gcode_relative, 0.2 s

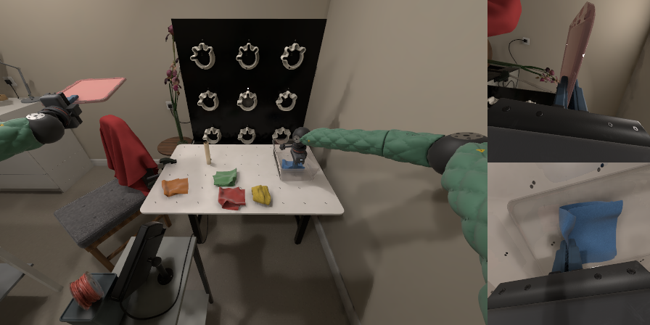R 938 -252 31, 7 -1 -100, 100 5 7, 2. L 805 668 437, 96 26 11, -11 -2 99, 6. Base. Head 2 36. Camera 150 7 645, 80 3 -60, 4 -100 0

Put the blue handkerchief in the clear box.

T1 G91 G1 X0.0 Y0.0 Z0.0 A0.0 B0.0 C0.0 S0.0
T2 G91 G1 X0.0 Y0.0 Z0.0 A0.0 B0.0 C0.0 S4.7
